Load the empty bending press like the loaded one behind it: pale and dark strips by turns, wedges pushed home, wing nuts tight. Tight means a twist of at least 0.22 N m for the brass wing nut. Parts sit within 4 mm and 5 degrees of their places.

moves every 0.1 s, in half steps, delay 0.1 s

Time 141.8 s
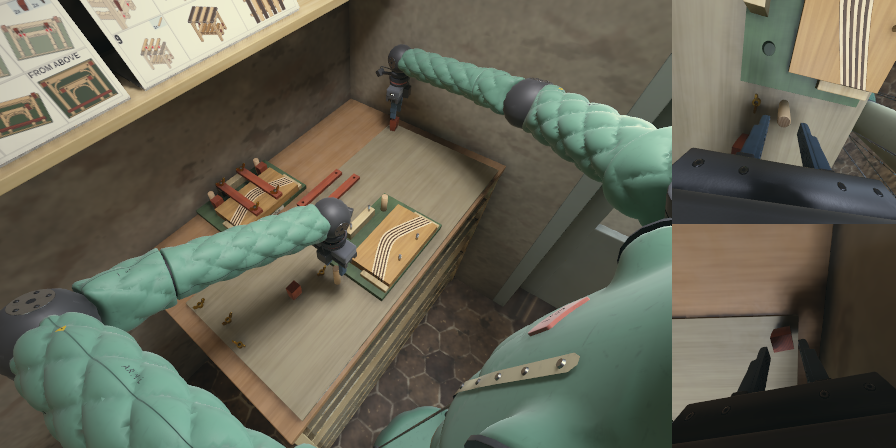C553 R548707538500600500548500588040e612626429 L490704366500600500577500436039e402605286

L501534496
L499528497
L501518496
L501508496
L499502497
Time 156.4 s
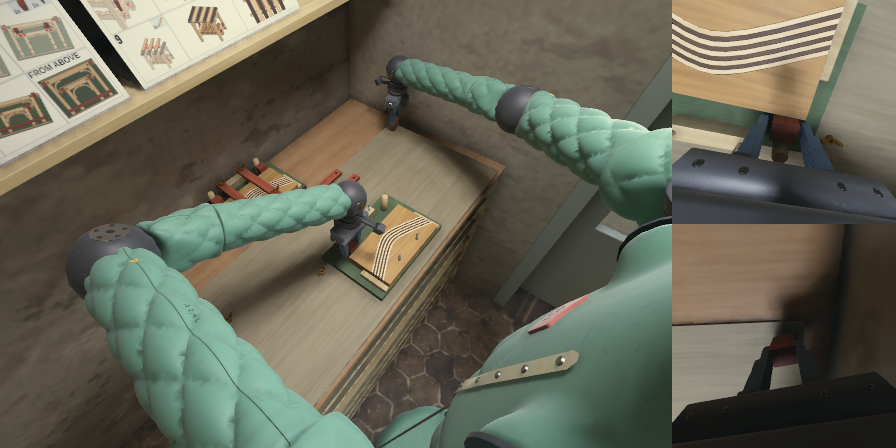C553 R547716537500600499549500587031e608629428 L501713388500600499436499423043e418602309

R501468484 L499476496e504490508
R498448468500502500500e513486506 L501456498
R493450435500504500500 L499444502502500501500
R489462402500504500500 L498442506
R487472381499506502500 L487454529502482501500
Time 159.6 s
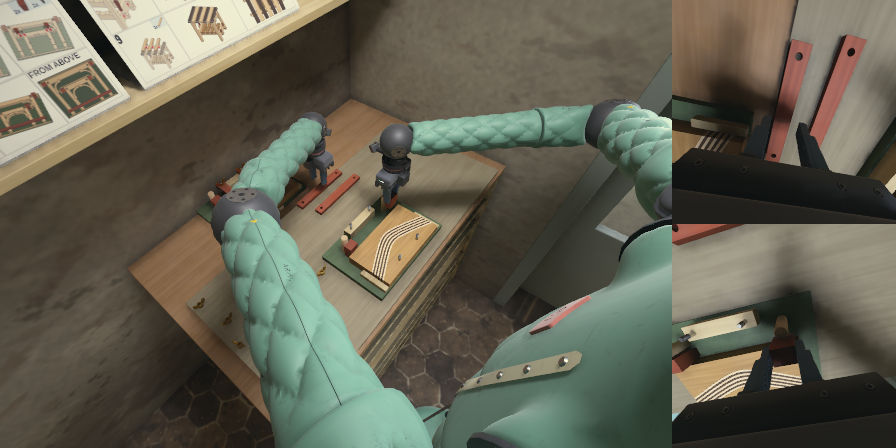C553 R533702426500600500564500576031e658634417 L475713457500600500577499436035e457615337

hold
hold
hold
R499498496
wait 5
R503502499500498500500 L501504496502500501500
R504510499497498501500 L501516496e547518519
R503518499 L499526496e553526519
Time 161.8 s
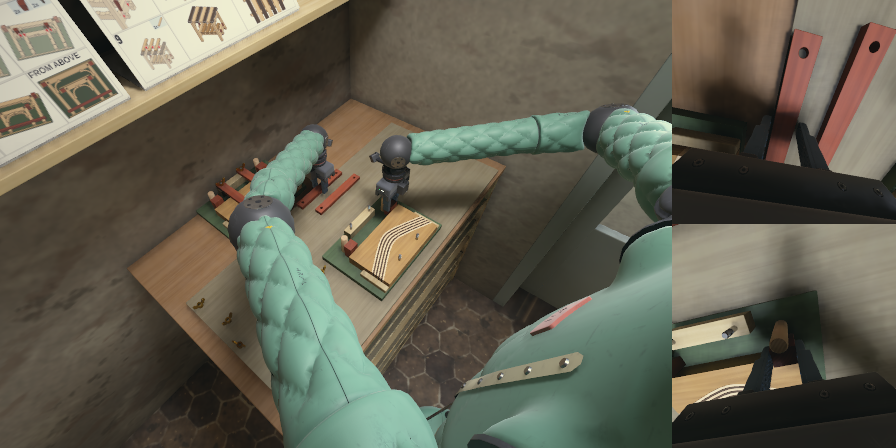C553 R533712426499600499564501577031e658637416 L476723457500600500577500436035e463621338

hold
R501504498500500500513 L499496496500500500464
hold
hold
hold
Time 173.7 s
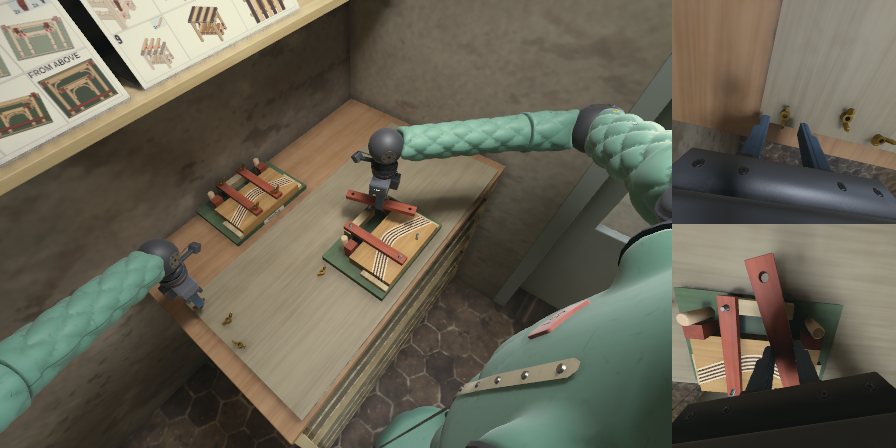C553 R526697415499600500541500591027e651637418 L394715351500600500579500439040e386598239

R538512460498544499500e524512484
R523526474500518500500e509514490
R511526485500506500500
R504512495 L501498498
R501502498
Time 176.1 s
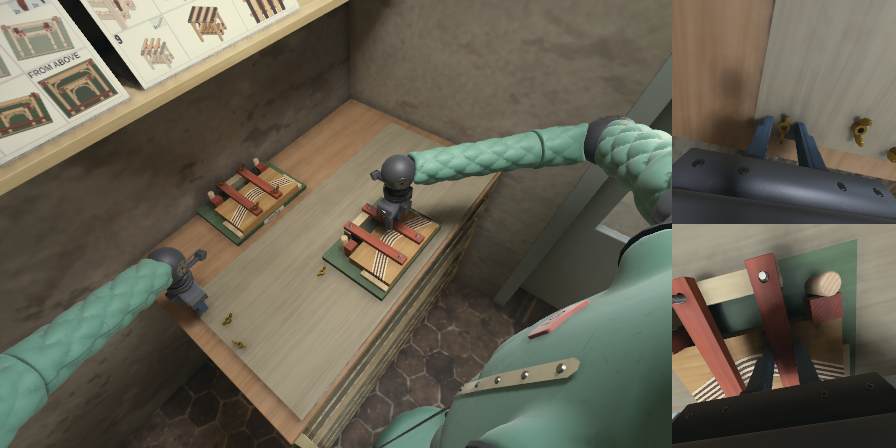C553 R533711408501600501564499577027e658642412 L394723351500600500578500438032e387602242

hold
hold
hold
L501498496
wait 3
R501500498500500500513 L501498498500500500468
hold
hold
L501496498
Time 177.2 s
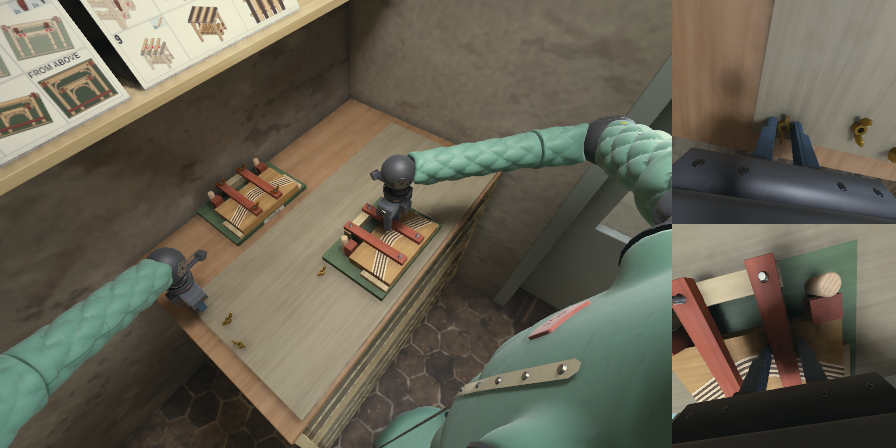C553 R533712408501600500564499577040e658642412 L394724351500600500578500438015e387602242

hold
hold
R503488497 L506484500
R503474499 L517460507
R502456501 L543452524501498498500
R503442505 L578462545501492498500e509498553
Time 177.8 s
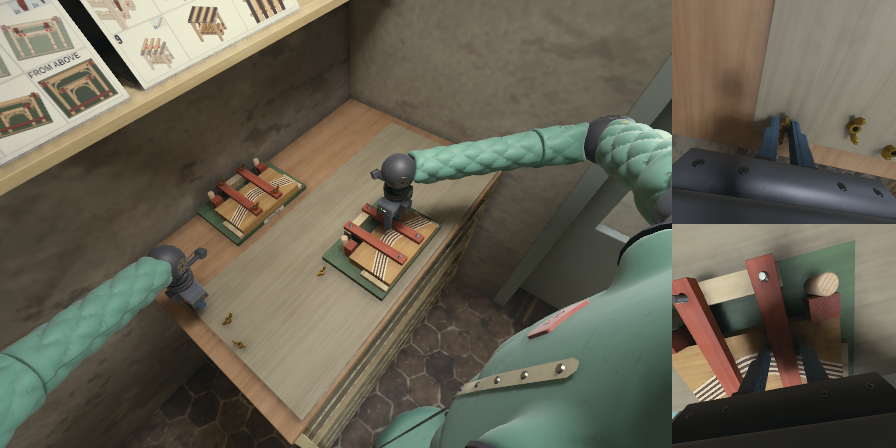C553 R533710408501600501564499577040e659642413 L395720351500600500579500438014e387601242

R505444516500484500500 L603474560500490500500e515504580
R510462528499454502500 L607478565500488500500e519506588
R514478536498432499500 L610482564500490500500e522514584
R516486543500418500500 L612480564500490500500e526516586
R515494545500414500500 L610480562500490500500e530514591
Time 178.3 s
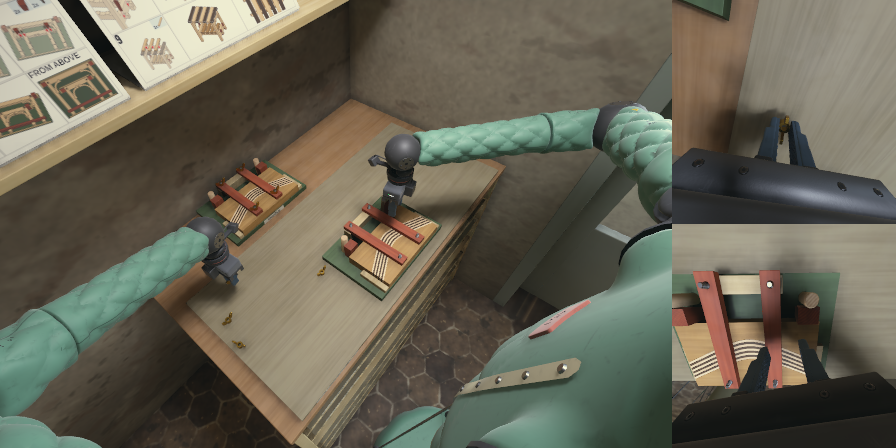C553 R535699414500600500540500592040e661634416 L420713366500600500583500445014e390600257

R519496548500414500500 L609478561501488498500e533512590
R515496547500416500500 L607480561503488499500e536512591
R516500543500414500500 L608480563502490501500
R511504537502414501500 L606480563500490500500
R511508531502414501500 L606478563500490500500e551518591
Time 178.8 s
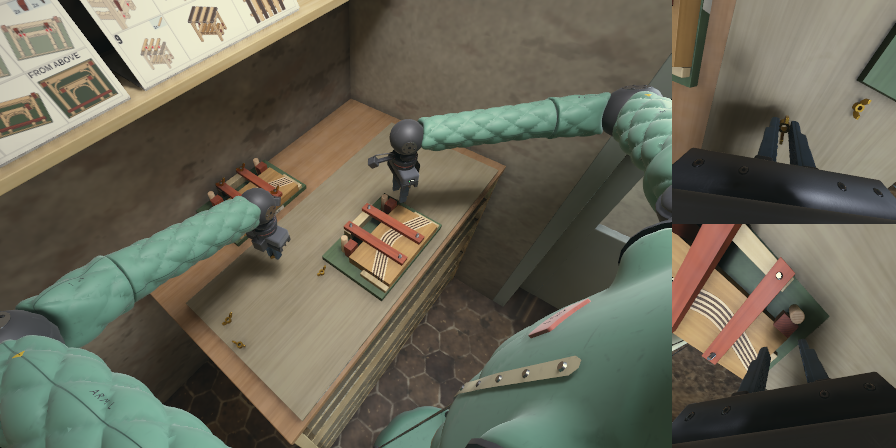C553 R539699427500600499463501593040e664626418 L449709383500600500589500454014e398601279

R507528525491430510500 L609480561500490500500e556512595
R505556525470460528500 L607478561502490501500e560510594
R503570518461486536500 L607480561503490499500e562512589
R500562506465498533500 L610478564501490498500
R495550494476500522500 L610480564500488500500
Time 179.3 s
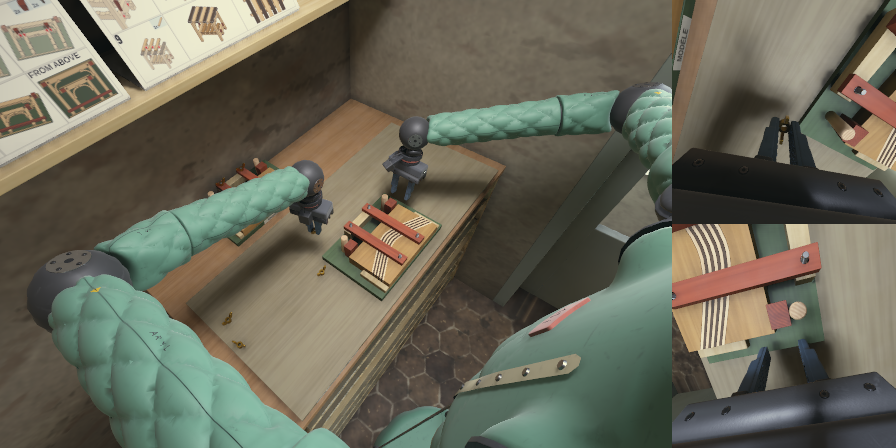C553 R541710434486597482423501564040e669625416 L478704400500600500593500462014e412603302

R495532494489502509500 L607478561500488500500e581516588
R497518495 L603478560502490501500e584510585
R500514494500500500500 L605478560503490499500e589512583
R499512496 L591492550503492499500
R501514496 L561512534500494500500
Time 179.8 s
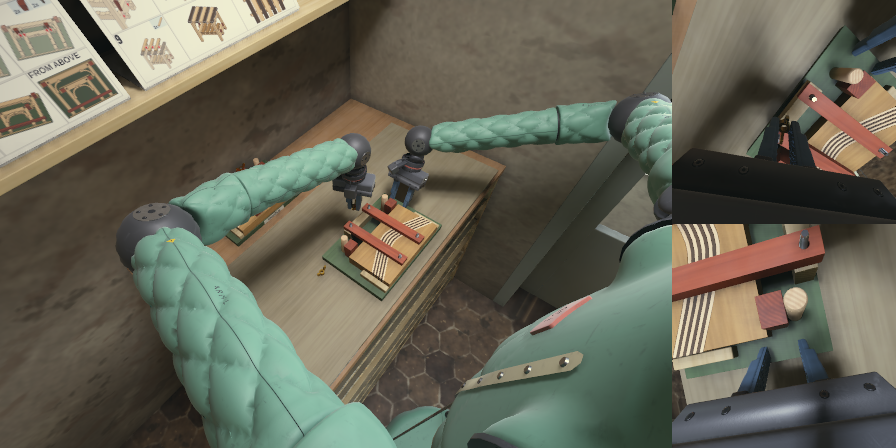C553 R541719434476593471423500564040e669629414 L507699417500600500596500472014e432605323

R499518496 L532524518
L508518507
L500508500
hold
R501518496
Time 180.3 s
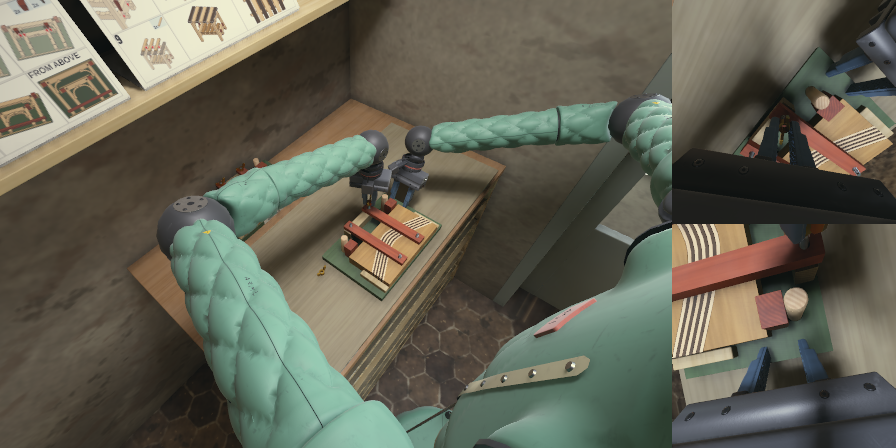C553 R541719434476593471423500564040e669629414 L516703422500600500597500474014e440609328

hold
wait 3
L497496497
hold
hold
hold
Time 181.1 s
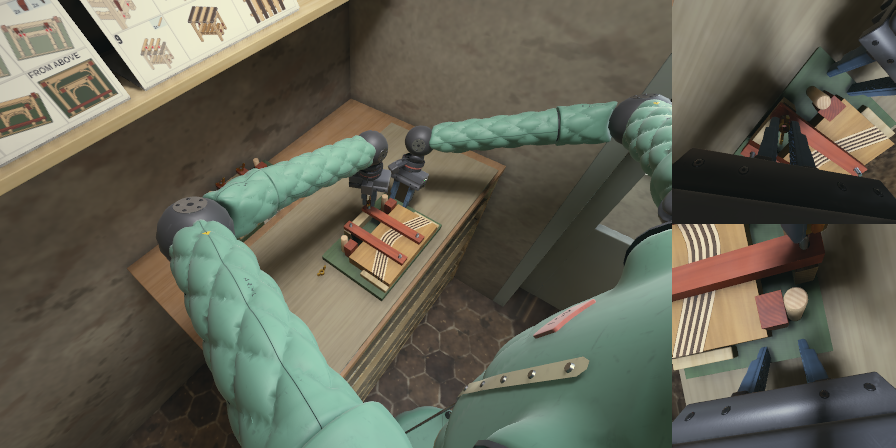C553 R541719434476593471423500564040e669629414 L516703422500600500597500474014e440609328

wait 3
L501502498500498500500
L500508500
L501510498
L501508498
L501510498
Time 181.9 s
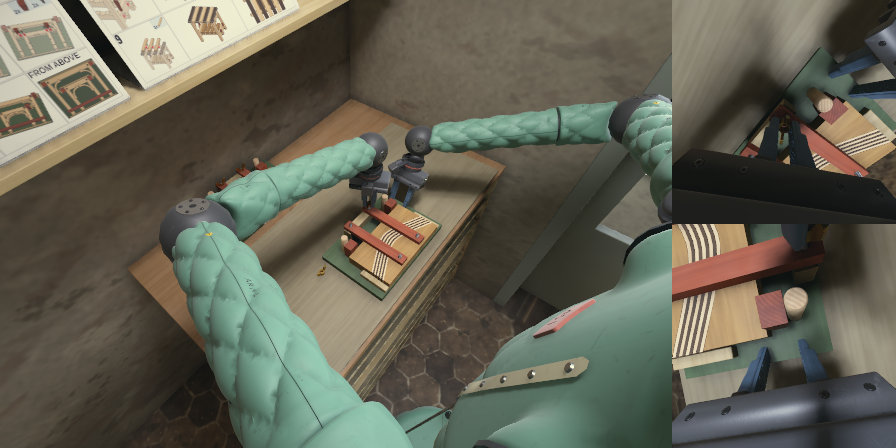C553 R541719434476593471423500564040e669629414 L516705422500600500597500475014e441610328

L501512498
L501508498
L501502498502506501500
L501502498502544501500e510496509
L501502498500580500500
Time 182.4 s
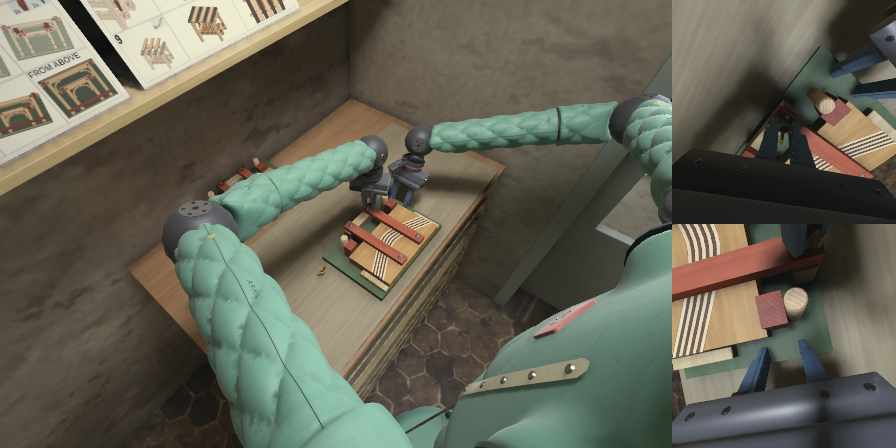C553 R541719434476593471423500564040e669629414 L516707422500600500595500470014e441611328

L501502498500562500500
hold
hold
hold
L501502498500502500529
hold
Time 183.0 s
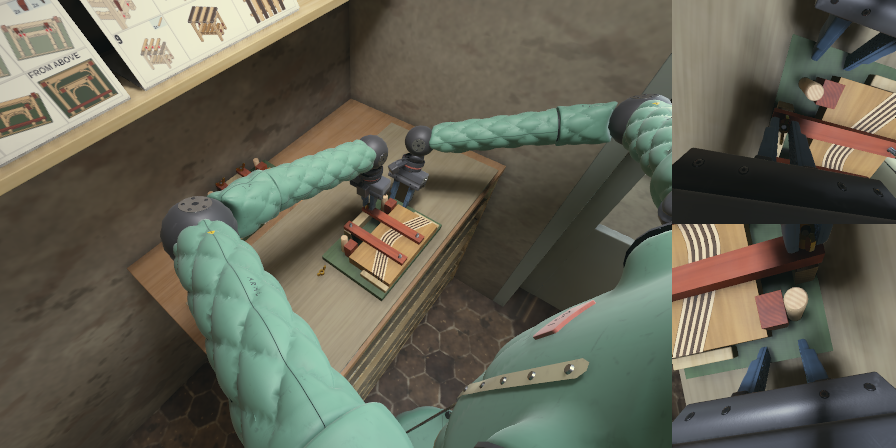C553 R541719434476593471423500564040e669630414 L516707422500600500579500439014e441610329

hold
hold
hold
hold
L488494492
L469490480e483496488
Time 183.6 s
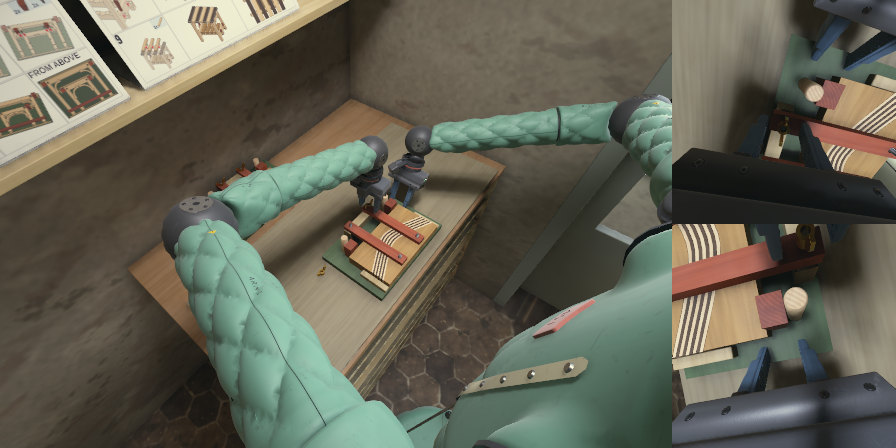C553 R541719434476593471423500564040e669630414 L516708422500600500579500439043e441610329

L449490488e478490485
L438492516
L464498547
L516498570
L554498555
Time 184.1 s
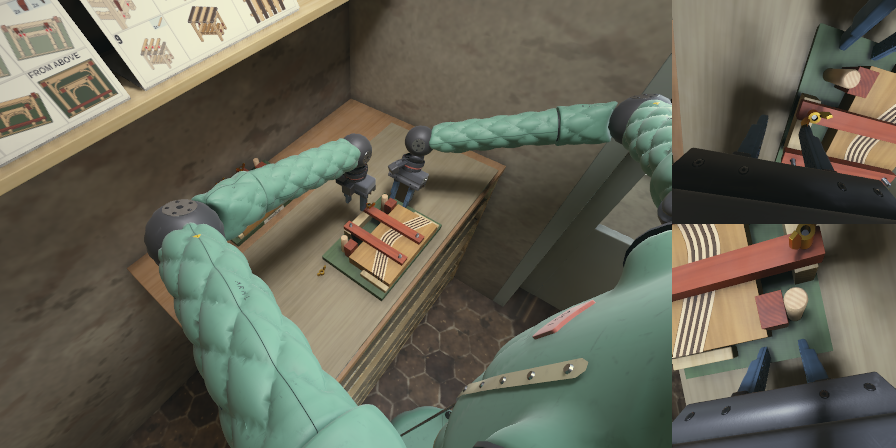C553 R541719434476593471423500564040e669630414 L505706425500600500579500439044e438608327

L570498503e544506528
L542500454
L486498424
L443498440
L430498490e478504483
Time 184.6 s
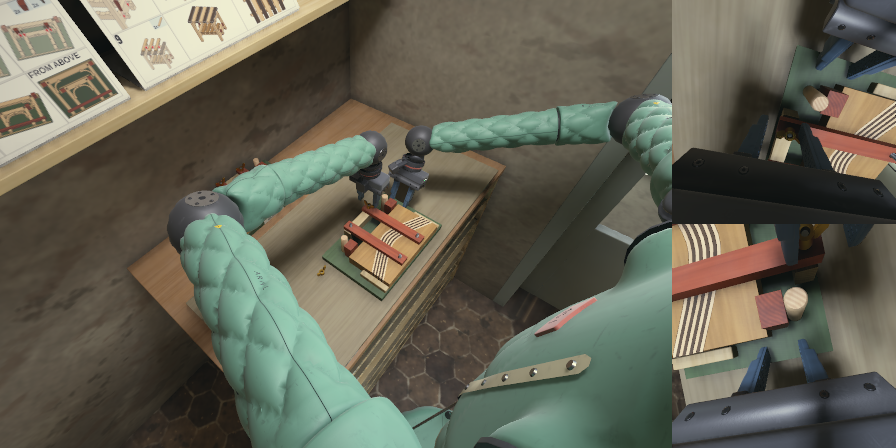C553 R541719434476592471423500564040e669630414 L514707424500600500579500439043e441609329

L462498542e526508519
L515498574e569512549
L558498556
L572496506
L538498451
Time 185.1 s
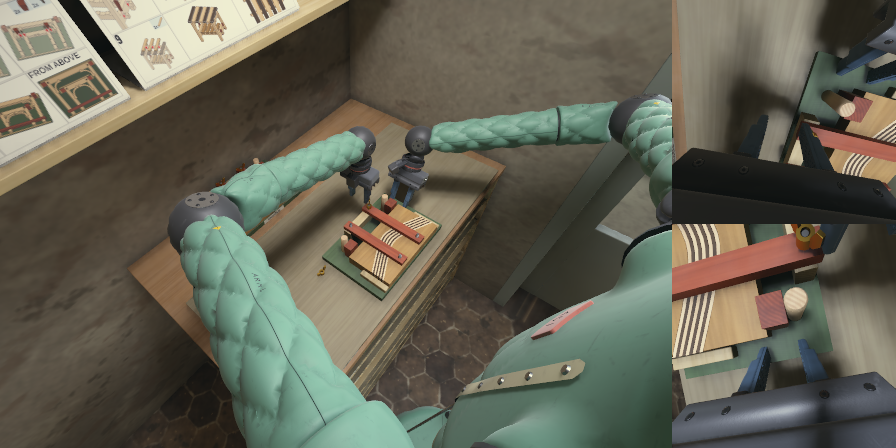C553 R541719434476593471423500564040e669629414 L511707432500600500579499439043e446609332

L485498422e452496466
L441498440e450494465
L430498490
L462500541
L513500571
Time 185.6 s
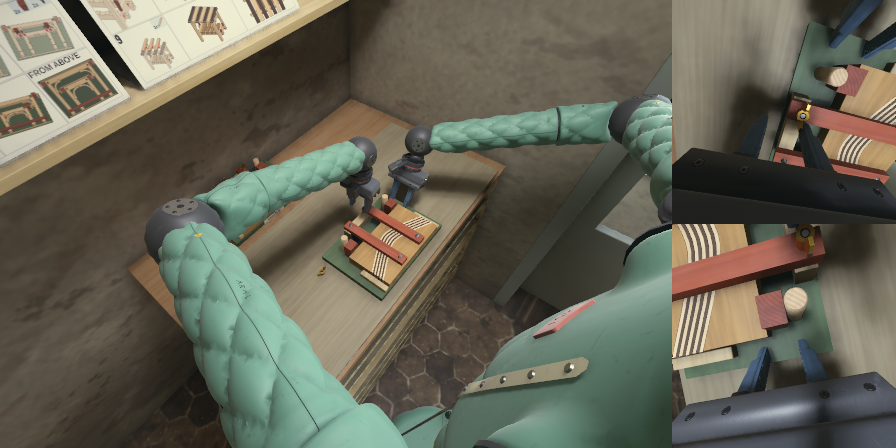C553 R541719434476593471423500564040e669630414 L507707422500600501579500439044e437608326

L556498555
L570496505e544506528
L538498453e495498496
L484498424e455498469
L443498440e448498460
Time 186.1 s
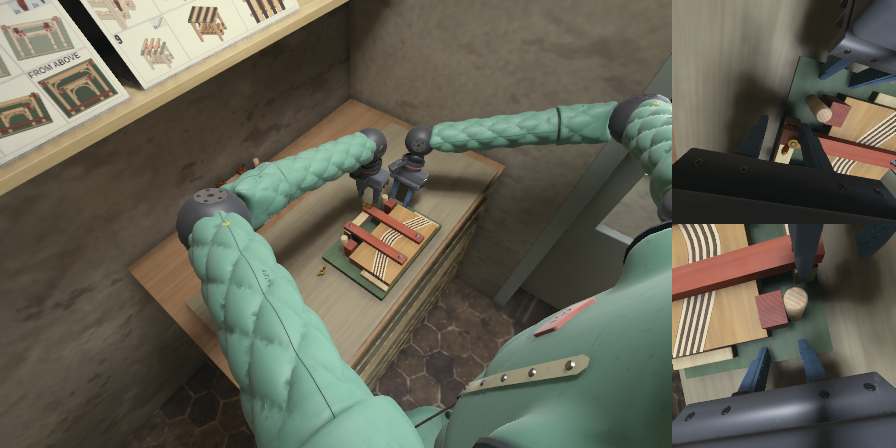C553 R541719434476592471423500564040e669629414 L516707428500600500579500439043e445609331

L430498490e475500480
L460498540
L513500571
L554500555
L570498505
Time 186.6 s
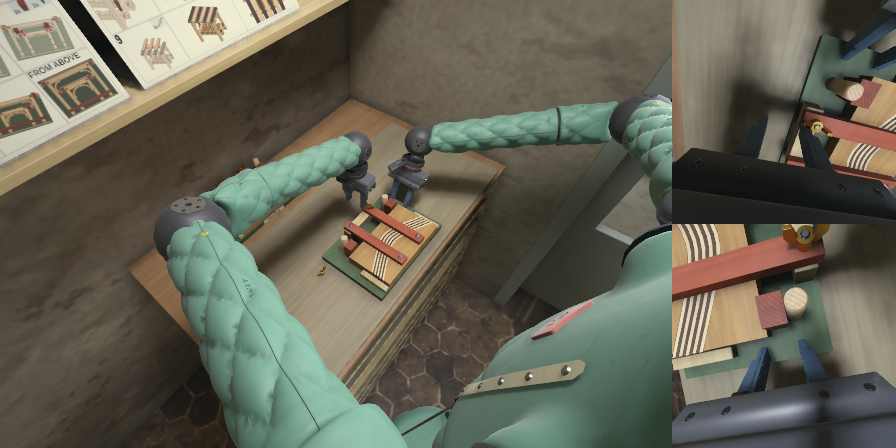C553 R541719434476593471423500564040e669630414 L507707429501600500579499439044e442609330

L538498458e500500500
L493498437e465494477
L474498448
L498498474
L520498496
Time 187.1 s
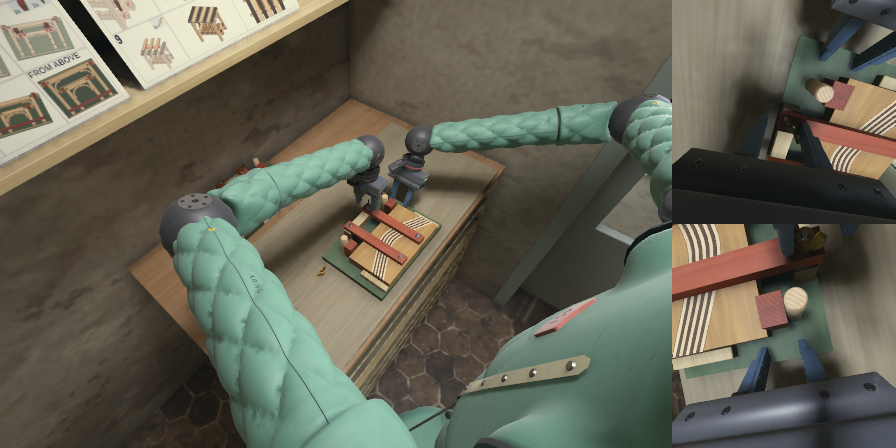C553 R541719434476593471423500564040e669630414 L513708423500600501579500439043e440609328

hold
hold
L499498497
hold
hold
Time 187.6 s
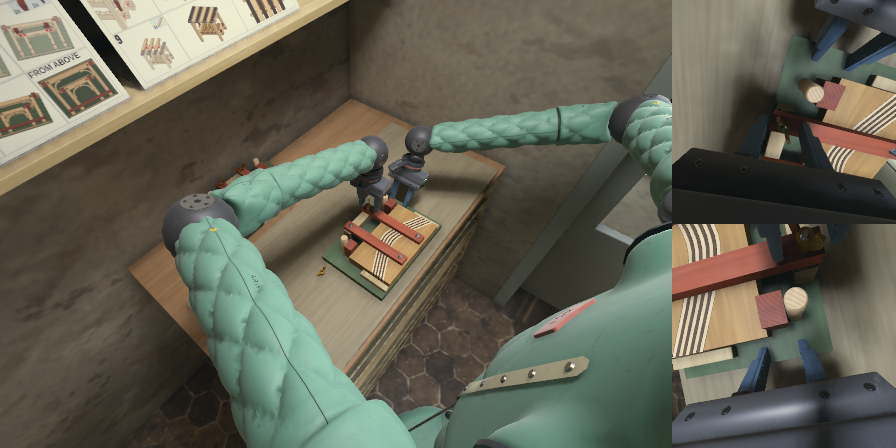C553 R541719434476593471423500564040e669630414 L516708423500600500579500439043e442609329

L501498496500500500460
L501498498500500500460
L501498498500500500460
L499496497500500500469
hold
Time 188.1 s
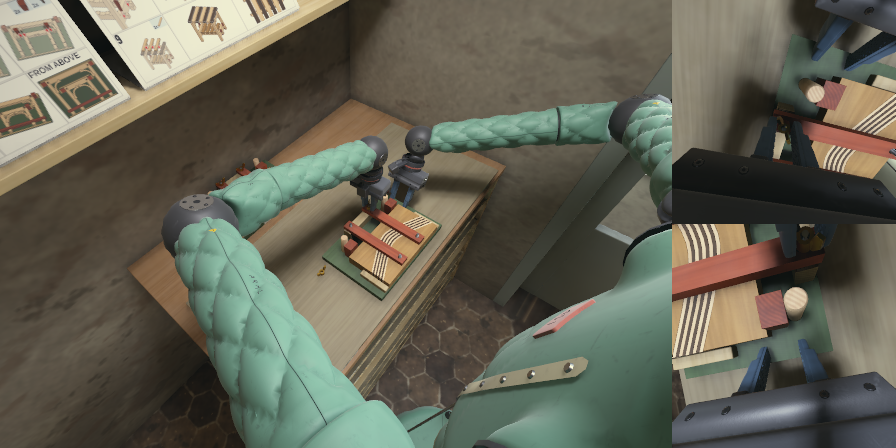C553 R541719434476593471423500564040e669630414 L516708422500600500579500439014e442609329

hold
L501496498500504500500
L501496498500532500500
L501496498500564500500e510496507
L501496498500580500500
L501496498502576501500
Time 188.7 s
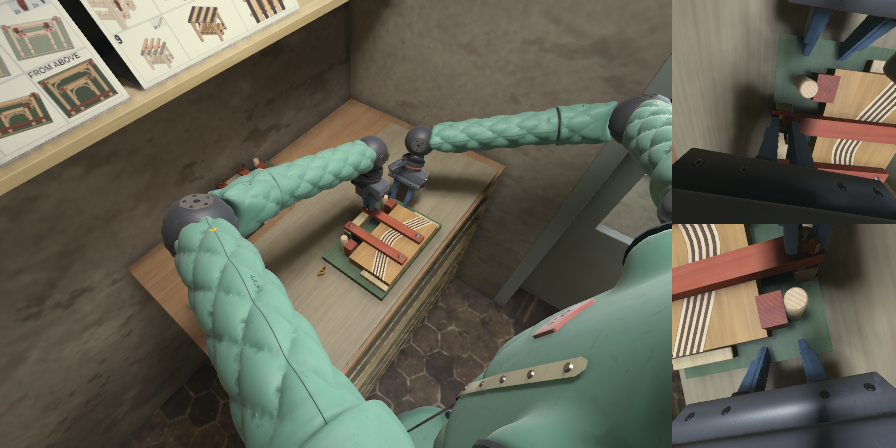C553 R541719434476593471423500564040e669630414 L516708422500600500564500423014e442608330

L501496498502550501500
hold
hold
hold
L501496498500504500526
hold
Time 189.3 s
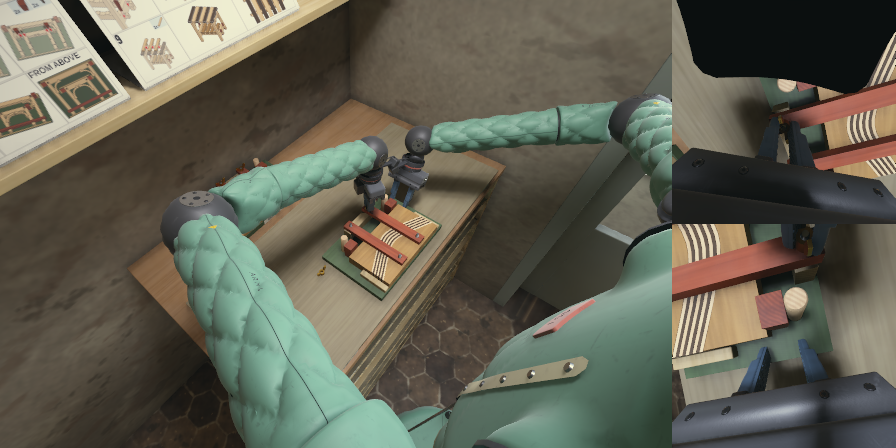C553 R541719434476593471423500564040e669629414 L516708422500600500533500406014e442608330

hold
hold
hold
hold
L499488497e505496504
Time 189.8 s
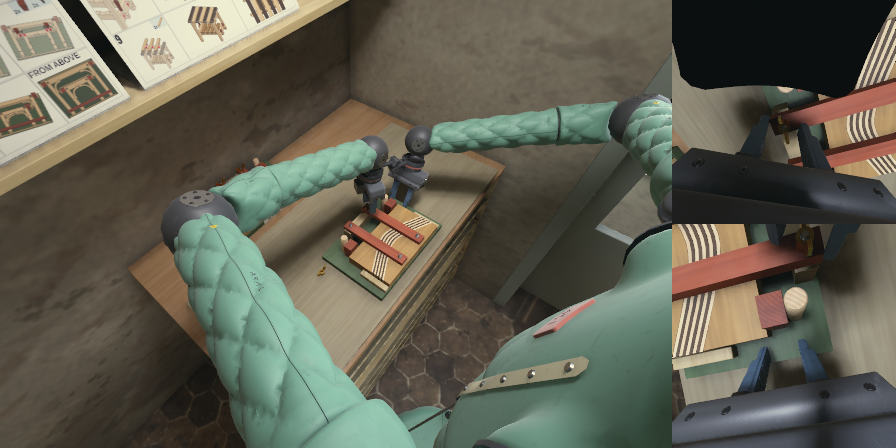C553 R541719434476593471423500564040e669629414 L516708423500600500532500405040e442608330

L499470497e503486505
L494454494e494478500
L485446483500498500500e482474492
L459460462500492500500e460480473
L427486437500484500500e437490449
